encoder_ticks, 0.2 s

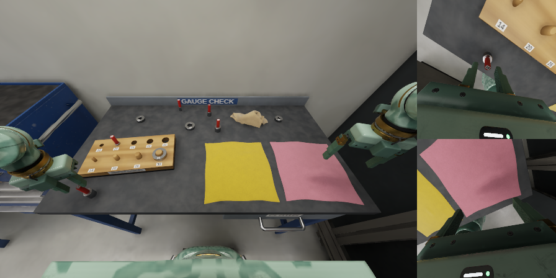R joints 32 81 -20 117 126 -122 87, 379 -432 980, -1 -1 -100, -26 -97 1, 110. L joints 18 99 -32 126 107 -79 80, 323 430 910, 0 0 -100, 42 -91 0, 37. Torso joints 315. Base. Head 0 50. Camera 152 0 1347, 64 0 -77, 0 -100 0
2412,2970,1823,3380,3486,663,3035,110,2256,3179,1680,3480,3270,1149,2963,37,315,0,0,2048,2047,2616

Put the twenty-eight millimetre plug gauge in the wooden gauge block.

2412,2970,1823,3380,3486,663,3035,110,2233,3127,1673,3458,3215,1148,2972,34,315,0,0,2048,2046,2617
